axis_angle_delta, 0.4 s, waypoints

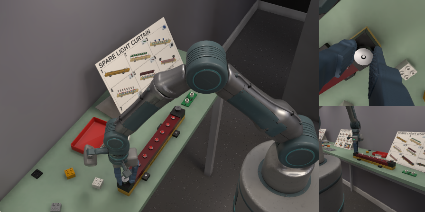R 544 204 66, 1 -1 -100, 84 54 0, 24. Base. Camera 75 899 1276, 30 -64 -71, -91 -42 0

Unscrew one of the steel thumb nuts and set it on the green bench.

position: -1.0 0.5 0.1; rotation: 0.00 0.01 1.00 53.5; gripper: 0.0
base: 0.0 0.0 0.0
